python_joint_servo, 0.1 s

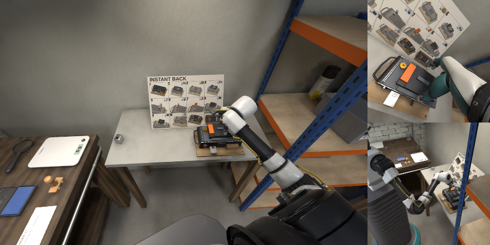R joints 2 44 112 24 -78 38, 448 -441 983, -1 0 -100, 92 -39 0, 91, tips 15 -6 125, 24 100 125, 6 100 126, -10 40 66, -21 39 59. Torso joints 433. Base. Head -26 46. Camera 65 -41 1537, 63 -30 -72, -44 -90 0
arm.servo_j([0.031, 0.768, 1.950, 0.414, -1.360, 0.657])
arm.gripper.move(0.091)
arm.move_thumb(0.015, -0.006, 0.125)
arm.move_index(0.024, 0.100, 0.125)
arm.move_middle(0.006, 0.100, 0.126)
arm.move_ring(-0.010, 0.040, 0.066)
arm.move_little(-0.021, 0.039, 0.059)
torso.move(0.433)
base.move(0.000, 0.000, 0.000)
head.move(-0.450, 0.798)

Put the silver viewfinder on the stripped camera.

arm.servo_j([0.064, 0.740, 1.945, 0.414, -1.380, 0.612])
arm.gripper.move(0.073)
arm.move_thumb(0.015, 0.006, 0.124)
arm.move_index(0.024, 0.087, 0.125)
arm.move_middle(0.006, 0.089, 0.126)
arm.move_little(-0.022, 0.039, 0.059)
